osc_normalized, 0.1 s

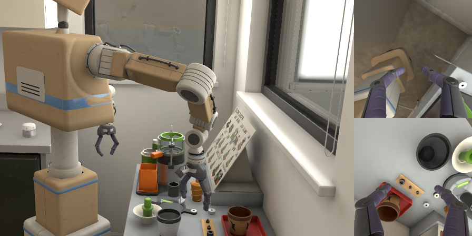R 212 -480 894, 3 -1 -100, 14 99 0, 96, tips 0 -57 146, 0 56 147. L 385 239 833, 0 0 -100, 95 -30 0, 35, tips 0 26 146, 0 -26 146. Base. Camera -775 -1276 1525, 72 65 -26, 68 -73 4

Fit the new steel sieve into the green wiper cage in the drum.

[-0.100, 0.089, -0.015, 0.002, 0.005, 0.091, -0.53, 0.000, 0.000, 0.000, 0.000, 0.000, 0.000, 0.000, 0.000, 0.000, 0.000, 0.000, 0.000, 0.44, 0.000, 0.000, 0.000, 0.000, 0.000, 0.000, 0.000, 0.000, 0.000]
